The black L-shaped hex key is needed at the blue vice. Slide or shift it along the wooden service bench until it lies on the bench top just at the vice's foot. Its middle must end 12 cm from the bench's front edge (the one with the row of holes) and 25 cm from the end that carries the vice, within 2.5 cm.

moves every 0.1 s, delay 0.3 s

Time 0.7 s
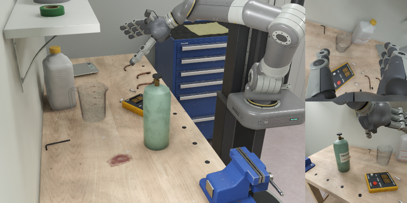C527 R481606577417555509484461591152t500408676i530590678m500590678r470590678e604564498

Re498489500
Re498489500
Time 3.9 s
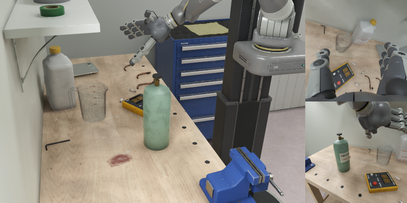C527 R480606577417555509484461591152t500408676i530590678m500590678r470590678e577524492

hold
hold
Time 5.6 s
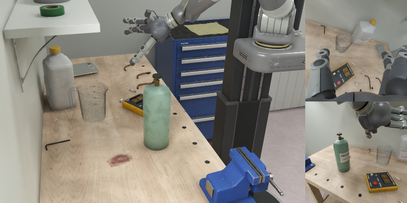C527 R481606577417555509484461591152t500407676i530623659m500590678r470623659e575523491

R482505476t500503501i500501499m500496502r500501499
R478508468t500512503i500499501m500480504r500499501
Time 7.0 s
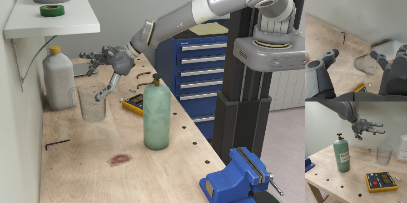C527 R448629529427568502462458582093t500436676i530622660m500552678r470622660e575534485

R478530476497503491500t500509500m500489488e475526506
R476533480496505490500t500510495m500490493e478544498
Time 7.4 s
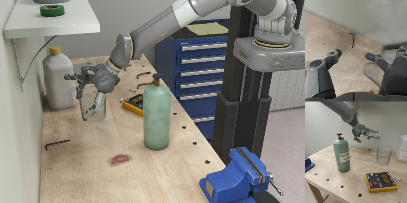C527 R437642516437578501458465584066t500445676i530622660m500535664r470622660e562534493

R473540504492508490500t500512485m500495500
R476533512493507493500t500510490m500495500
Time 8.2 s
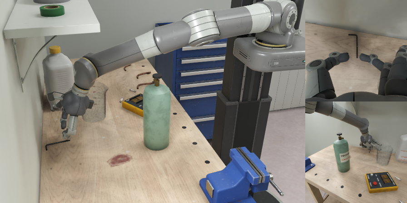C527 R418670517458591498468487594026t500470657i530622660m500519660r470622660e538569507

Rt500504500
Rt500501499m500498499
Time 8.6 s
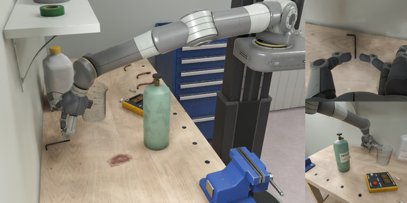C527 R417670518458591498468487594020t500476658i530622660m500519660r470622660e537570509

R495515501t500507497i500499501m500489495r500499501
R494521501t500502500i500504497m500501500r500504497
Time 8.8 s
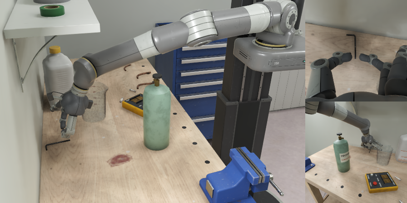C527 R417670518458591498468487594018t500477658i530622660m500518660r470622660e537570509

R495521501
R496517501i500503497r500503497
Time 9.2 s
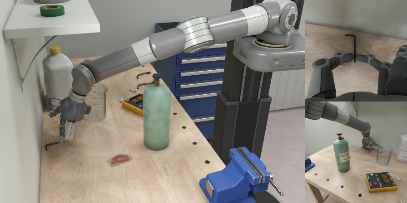C527 R415678518458591498468487594010t500481657i530622659m500514658r470622659e535576512

R500505500
Ri500504496r500504496
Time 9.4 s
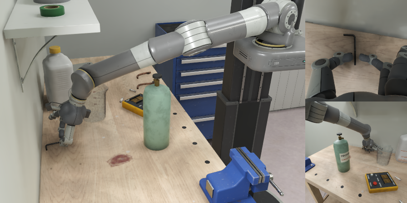C527 R414681519458591498468487594015t500480658i530623659m500518660r470623659e534579514

hold
Rt500498502
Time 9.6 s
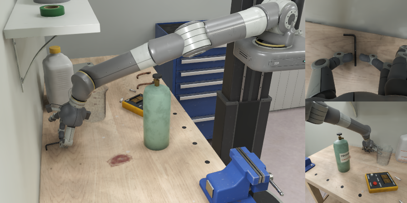C527 R414682518458591498468487594015t500480657i530622659m500518660r470622659e534580514

Rt500499502i500502498m500499500r500502498
Rt500503502m500495500
Ri500503497r500503497
Rm500495500
R500503502t500503501m500495500
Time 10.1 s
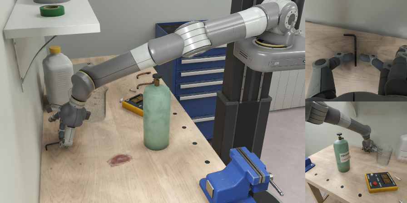C527 R414682518458591497468488594014t500480656i530622660m500518660r470622660e533581515

Rm500495500
Rt500503501m500495500
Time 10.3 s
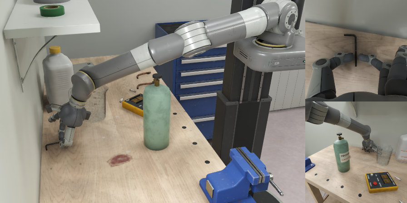C527 R414682518458591497468488594009t500482657i530621660m500515660r470621660e533581515

Rt500503501m500495500
Rt500503501m500497500
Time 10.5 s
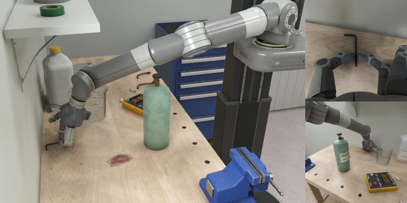C527 R414682518458591497468488594005t500484657i530621660m500513660r470621660e534581514

Rt500498501m500499500
Rt500499500i500502498m500498498r500502498
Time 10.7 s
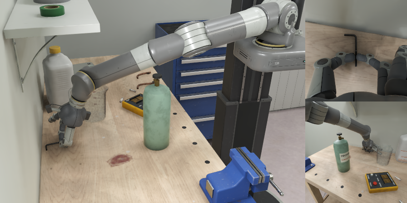C527 R414683518458591497468488594001t500485657i530621660m500510660r470621660e534581514

Rt500500501i500500499m500496498r500500499
Ri500499500m500497498r500499500
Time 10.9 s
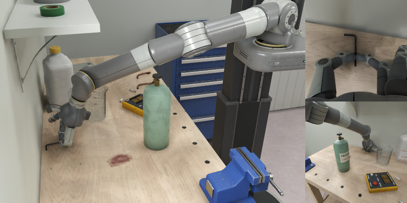C527 R414682518458591497468488594000t500487657i530621660m500509661r470621660e534581514

Rt500500501
R502502499
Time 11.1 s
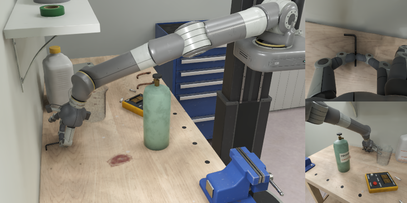C527 R414683518458591497468488594000t500486657i530621661m500509661r470621661e534581514

R505500495r500504497
R510500487
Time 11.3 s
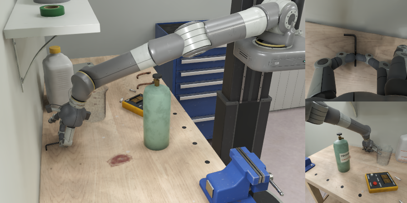C527 R414683518458591497468488594000t500486657i530617664m500508660r470617664e534581514

R514500479
R519500473e517496475
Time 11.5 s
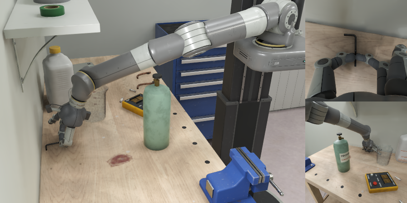C527 R414682518458591498468487594000t500486657i530615665m500509660r470615665e534581514

R524500468
R528500465
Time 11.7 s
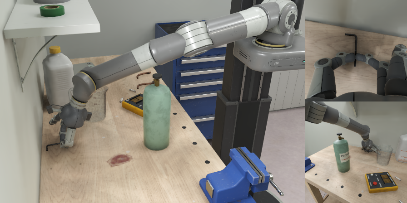C527 R416682516458591497468488594000t500486657i530614666m500508660r470617664e535579512

R529500464
R530500465500499500500
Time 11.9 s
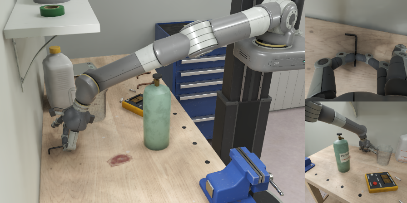C527 R420682510458591497468488594000t500486657i530614666m500508660r470619662e539578506

R532500466500497500500
R534500469501494500500e526488477
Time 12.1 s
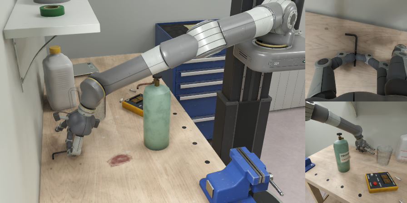C527 R426682502458590497468488594000t500486657i530614666m500508660r470619662e544576500

R535500471500491500500e524484481
R536501473500489499500
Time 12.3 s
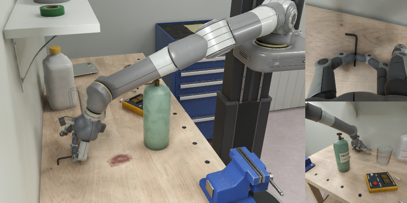C527 R432682494457590497467488594000t500486657i530614666m500508660r470619662e549574494

R537501475500488499500
R539500476500488500500
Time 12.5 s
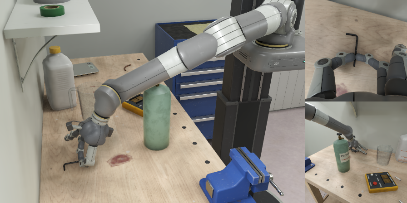C527 R440682487457590496463487592000t500486658i530614666m500508660r470619662e555571488

R541500479500488500500
R542501482500488499500
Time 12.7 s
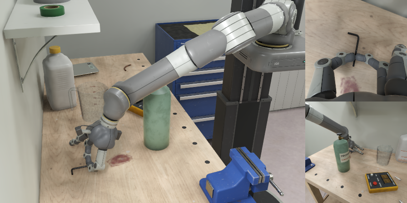C527 R448682481458590492456487589000t500486657i530614666m500508660r470619662e560566485

R542501485500488499500e517478495
R543501489500488499500e519481494
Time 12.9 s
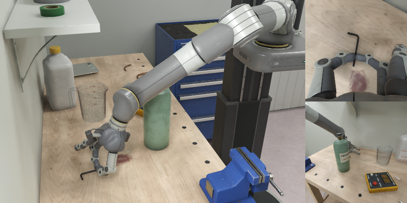C527 R457682475459590488447487584000t500486657i530614666m500508660r470619662e564560483

R545501492501488500500
R546500495500488500500
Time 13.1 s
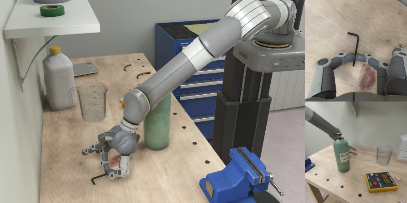C527 R466682471460590484440487579000t500486658i530614666m500508660r470619662e568554482

R545501498500488499500
R544501501500487499500t500501499i500505496m500499500
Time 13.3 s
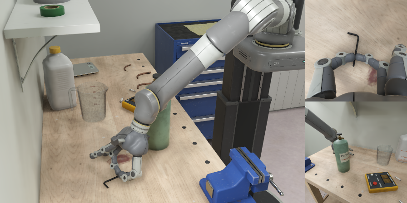C527 R476682468462590480433487573000t500486657i530614666m500508660r470619662e572550480

R545500504500487499500
R545500507500488500500
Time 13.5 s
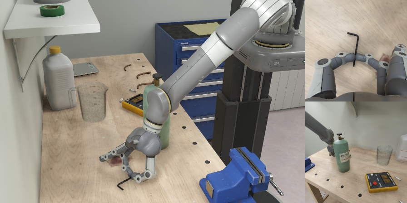C527 R486682466463590477426487566000t500486658i530614666m500508660r470619662e577546478

R544501509500488500500
R543501511500489499500
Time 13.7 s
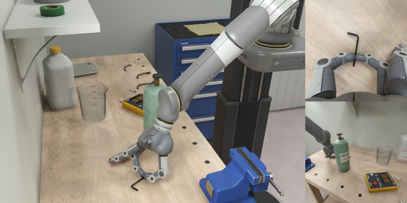C527 R496682466466590473420487559000t500486657i530614666m500508660r470619662e583545477

R541500513500491499500
R536500513500493500500
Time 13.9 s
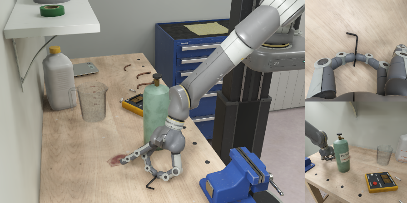C527 R507682468469590470415487551000t500486657i530616665m500508660r470619662e590543475

R529500511500496500500
R521501509500498499500
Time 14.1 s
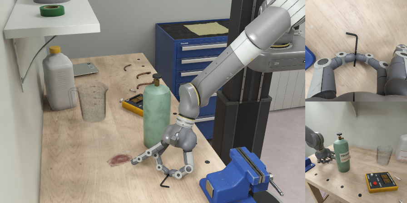C527 R517682470471590468411487543000t500486657i530616664m500508660r470619662e595543473

R514501506
R507501503
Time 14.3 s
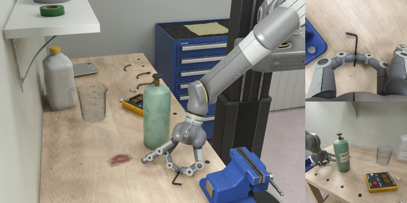C527 R525682473473590466408487538000t500486657i530616664m500508660r470619662e601543472

R503500501
hold
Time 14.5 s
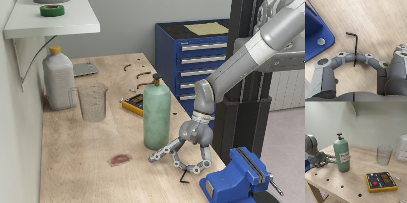C527 R530682475474590466408487536000t500486657i530616664m500508660r470619662e604543471

hold
hold
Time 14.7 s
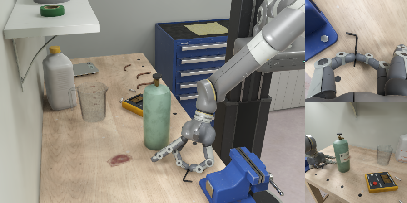C527 R532682475474590466408487536000t500486657i530616664m500508660r470619662e605543471

Ri500501499m500499500
Rt500499500i500501500m500501500
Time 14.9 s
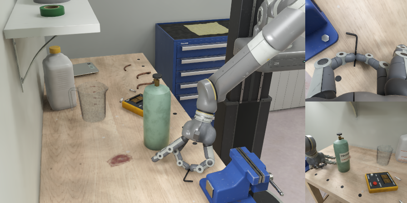C527 R532682475474590466408488536000t500486657i530616664m500508660r470619662e605543471

Rt500498500m500502500
Rt500494500i500503498m500508500r500501499
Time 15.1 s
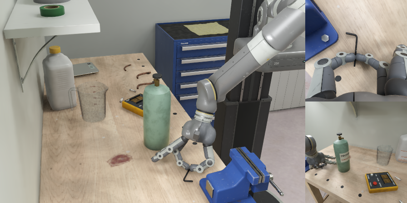C527 R532682475474590466408488536000t500486657i530616664m500508660r470619662e605543471

Ri500506495m500508500r500503497
Rt500495501i500507495m500507500r500504496
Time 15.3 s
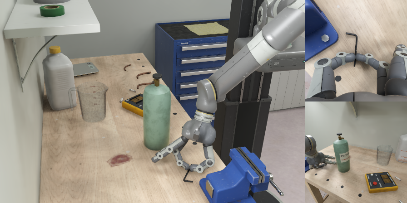C527 R532682475474590466408488536000t500486657i530615665m500508660r470619662e605543471

Rt500496501i500506495
hold
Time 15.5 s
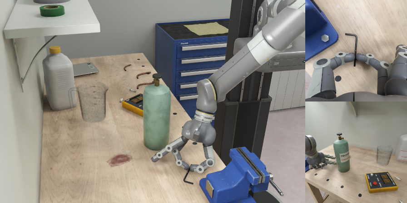C527 R532682475474590466408488536005t500483657i530617663m500512660r470619662e605543471

R500498500t500495501i500502498m500502500r500503497
R500494500r500506495e499491503
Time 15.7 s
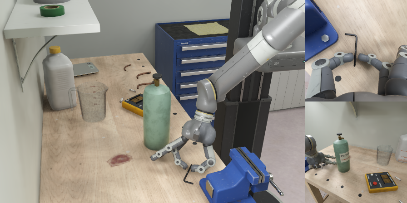C527 R532682475474590466408488536012t500481657i530622660m500516660r470618662e605543471

R499487499t500489501m500510500
R497480498t500486501i500502498m500515500
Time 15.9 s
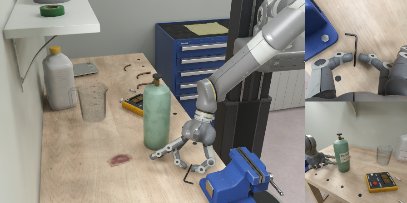C527 R532682475474590466408488536014t500480657i530624658m500517660r470618662e605543471

R495474495t500489500i500503497
R492468493
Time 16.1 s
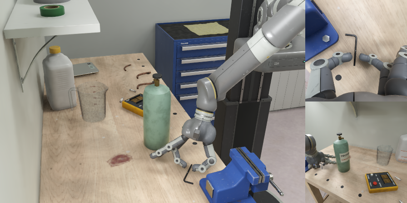C527 R532680475474590466408488536018t500477658i530623659m500518660r470620662e605541472

R490466491r500501499
R488466490
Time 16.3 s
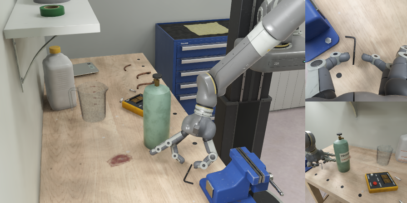C527 R531675475474590466408488536036t500469658i530622659m500528660r470624658e605537474

R488471490
R490477491e496478515
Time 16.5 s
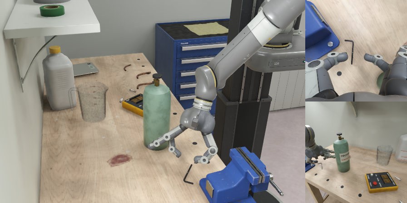C527 R529668473474590466408488536043t500465658i530622659m500532660r470624658e605530477

R493483493e497484512
R495489496
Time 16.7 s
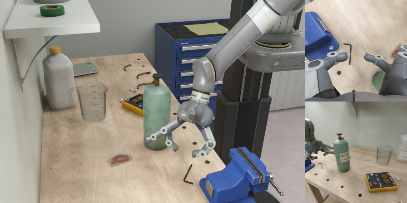C527 R526660471474590466408488536045t500464658i530622659m500533660r470624658e605522481

R497494498
hold
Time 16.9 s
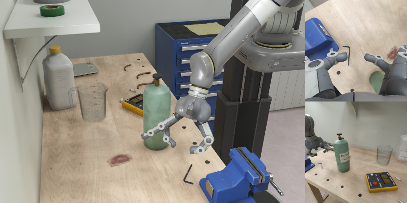C527 R525656469474590466408488536045t500464658i530622659m500533660r470623658e604517484

hold
hold
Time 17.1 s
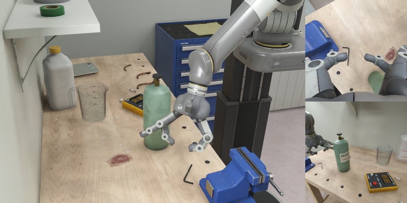C527 R524654468474590466408488536045t500464658i530622659m500533660r470623658e604515486

hold
hold
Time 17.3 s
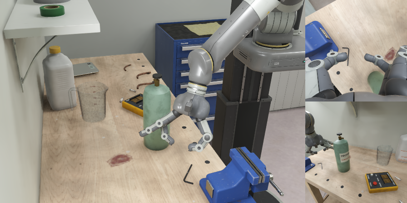C527 R523654468474590466408488536045t500464658i530622659m500533660r470623658e604515487

hold
hold
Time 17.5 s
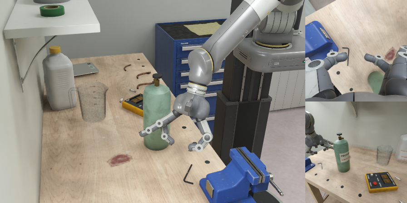C527 R523654468474590466408488536045t500464658i530622659m500533660r470623658e604515486

hold
hold
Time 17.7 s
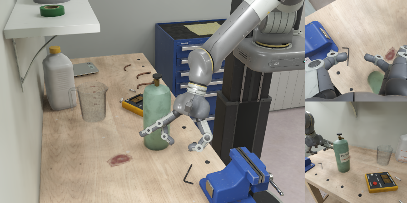C527 R523654468474590466408488536045t500464658i530622659m500533660r470623658e604515486

hold
hold
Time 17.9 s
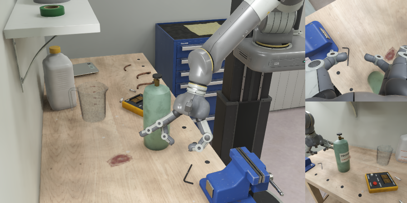C527 R523654468474590466408488536045t500464658i530622659m500533660r470623658e604515486

done
